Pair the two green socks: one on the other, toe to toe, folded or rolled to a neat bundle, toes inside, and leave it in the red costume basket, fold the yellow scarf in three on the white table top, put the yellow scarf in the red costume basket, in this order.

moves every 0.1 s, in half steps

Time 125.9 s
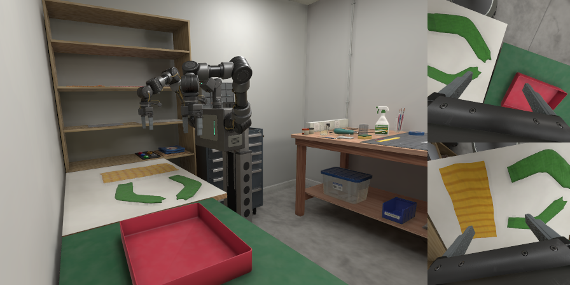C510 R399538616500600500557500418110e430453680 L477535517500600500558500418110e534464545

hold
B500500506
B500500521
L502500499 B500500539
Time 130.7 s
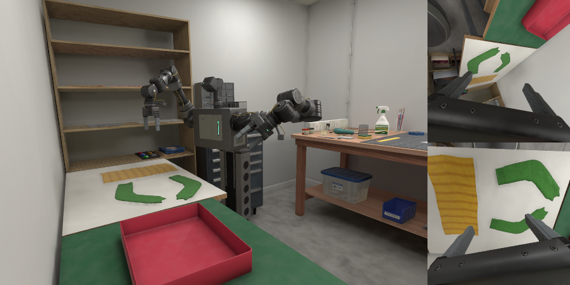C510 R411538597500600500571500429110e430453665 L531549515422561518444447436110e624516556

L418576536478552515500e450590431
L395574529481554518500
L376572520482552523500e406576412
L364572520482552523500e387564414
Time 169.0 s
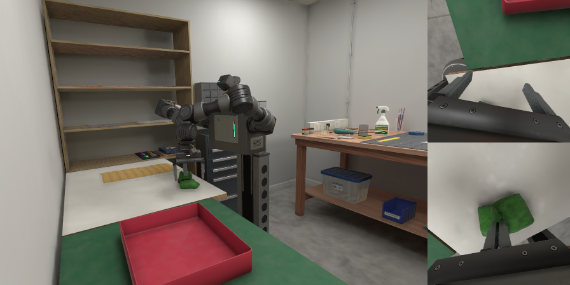C510 R460601570501600500487500599004e428509617 L471587514500600501401500484110e530498507

R503530468
R500516484
hold
hold
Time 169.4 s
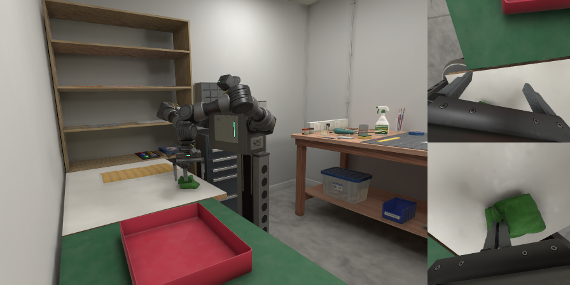C510 R460605566500600500489500599004e431512614 L471587514500600501401500484110e530499507

hold
hold
R501500496500500500512
R501500494500500500528
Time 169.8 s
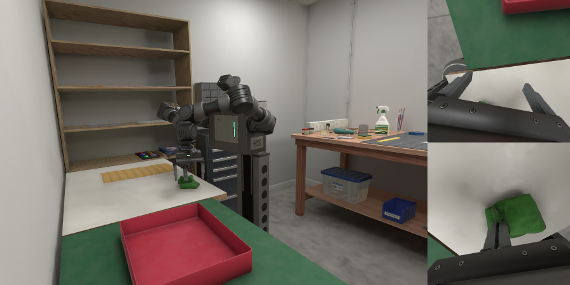C510 R460605565500600500489500599004e431512614 L471587514500600501401500484110e530499507

R502500492
R500496492
R499482494
R498462500
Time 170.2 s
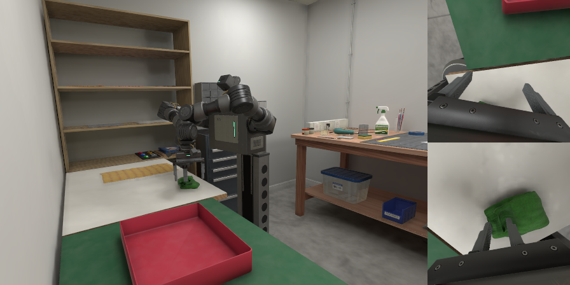C510 R460603564500600500489500599032e432512613 L471587513500600501401500484110e530499507

R488432509
R470412522500502500500e490420541 L501500504
R442430544500510500500e469428561 L496502526
R416466562500518500507e446462574 L490504553498502500500
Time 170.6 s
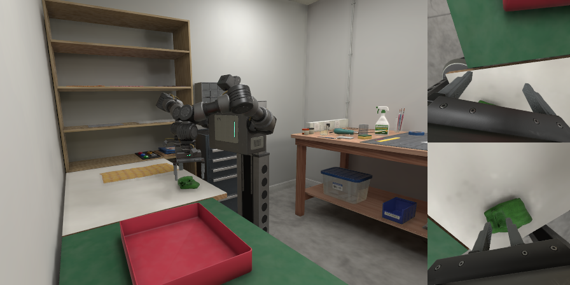C510 R452589570499600500493500600032e429499621 L471587517500600501401500484110e529499508

R404498570500524498500e432496579 L480510586
R402508569500526498511 L475512607500504500500
R406512568500528500500 L475514617
R408512567501528502504 L478512620502504500500
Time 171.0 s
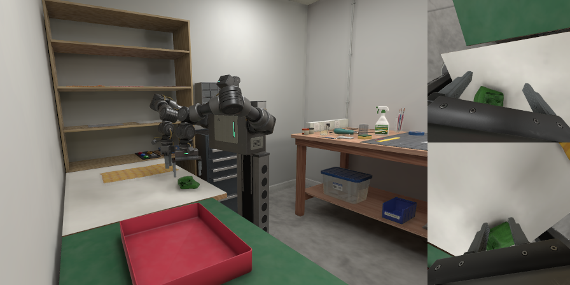C510 R432590584500600499512501599047e416499637 L466590538500600500401500487110e520499513

R408512567502528500500 L478514620500504500500
R408512567500526500504 L477514618500504500500e435504557
R411512563500526500500 L476514613e436504561
R421510557500524500500 L478512604e443506559
